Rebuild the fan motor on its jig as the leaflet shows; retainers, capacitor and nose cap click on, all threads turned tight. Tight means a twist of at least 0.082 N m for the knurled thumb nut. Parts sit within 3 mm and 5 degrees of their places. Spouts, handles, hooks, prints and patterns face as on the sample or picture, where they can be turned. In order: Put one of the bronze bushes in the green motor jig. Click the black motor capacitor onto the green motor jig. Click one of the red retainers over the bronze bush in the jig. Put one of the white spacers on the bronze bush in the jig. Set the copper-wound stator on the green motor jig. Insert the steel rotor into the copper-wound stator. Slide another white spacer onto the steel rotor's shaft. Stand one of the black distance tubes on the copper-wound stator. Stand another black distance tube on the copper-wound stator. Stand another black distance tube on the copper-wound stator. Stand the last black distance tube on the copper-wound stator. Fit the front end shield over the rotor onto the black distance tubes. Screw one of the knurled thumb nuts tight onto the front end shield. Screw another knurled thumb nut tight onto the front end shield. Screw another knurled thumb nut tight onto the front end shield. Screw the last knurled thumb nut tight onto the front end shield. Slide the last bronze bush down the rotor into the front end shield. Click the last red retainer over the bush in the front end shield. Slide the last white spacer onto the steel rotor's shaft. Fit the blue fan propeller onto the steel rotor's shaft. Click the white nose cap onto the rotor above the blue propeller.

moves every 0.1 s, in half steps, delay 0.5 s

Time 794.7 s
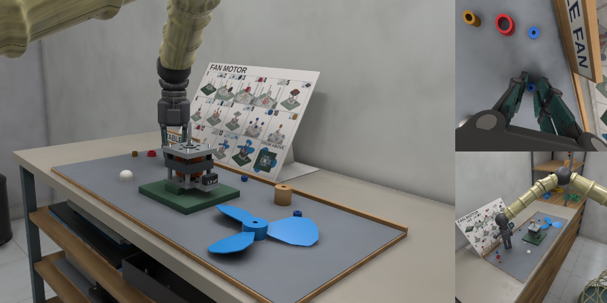C514 R468569510500600499599500512022e491461403

R500474498
R501446494e505474483
R507420483e511460468
R515408469e514448455
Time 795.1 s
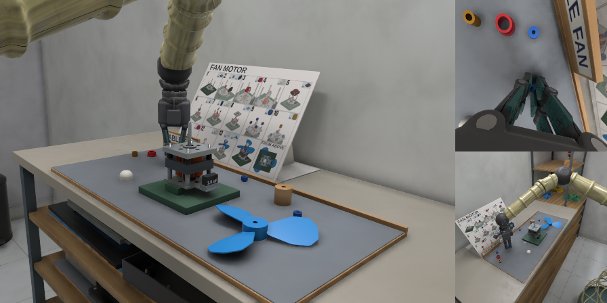C514 R468570510500600500599500512010e491461403

R521406456e521444444
R525412445e525444435
R529422434e530448428
R534428425e533452419
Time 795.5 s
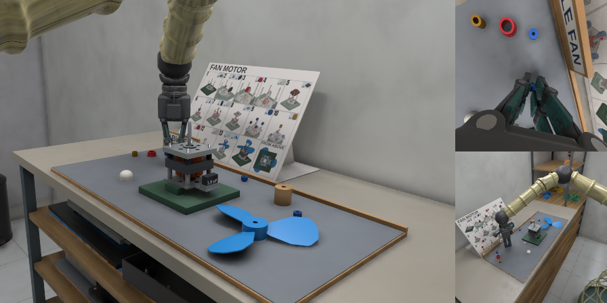C514 R468564510500600500599500512010e491458402

R539438418e536458415
R540448414e538464412
R541458410e537470410
R544470405e538476406
